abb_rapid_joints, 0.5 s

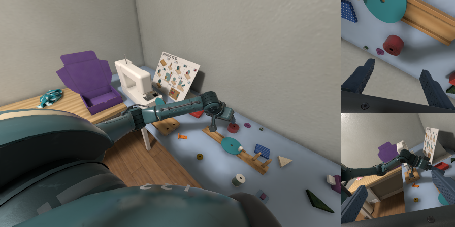R joints 6 44 28 118 -52 81 -28, 363 -256 354, 24 97 -7, 93 -25 -27, 110. L joints 53 23 -58 93 39 -67 -129, 586 30 126, 57 -35 -74, 21 94 -28, 78. Torso joints 383. Base. Head 32 43. Camera 100 44 537, 62 39 -68, 53 -85 0
T_ROB_R: MoveAbsJ [6.1,44.3,27.7,118.1,-52.3,81.0,-28.0], vmax, fine, tool0;
T_ROB_R: g_MoveTo 110.0;
T_ROB_L: MoveAbsJ [53.5,23.3,-57.9,93.4,39.1,-66.7,-129.1], vmax, fine, tool0;
T_ROB_L: g_MoveTo 78.0;
Set_torso [383.2];
Set_base [0.0,0.0,0.0];
Set_head [32.1,42.7];

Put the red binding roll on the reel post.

T_ROB_L: MoveAbsJ [56.6,14.2,-67.9,75.5,33.9,-53.8,-147.1], vmax, fine, tool0;
Set_base [0.0,-0.1,0.0];
